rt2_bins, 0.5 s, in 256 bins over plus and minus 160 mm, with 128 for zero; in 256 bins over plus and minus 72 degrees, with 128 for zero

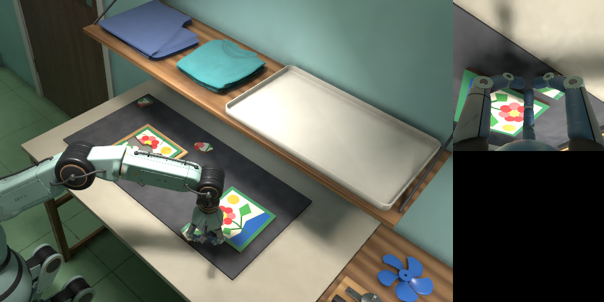R 427 -489 34, 0 1 -100, -5 100 1, 13, tips 0 -15 133, 13 7 133, -12 8 133. Base. Camera -202 -1010 1178, 58 44 -69, 66 -75 7

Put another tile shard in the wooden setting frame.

0 126 134 131 128 129 117 143 128 109 134 145 138 134 110 137 134 128 128 128
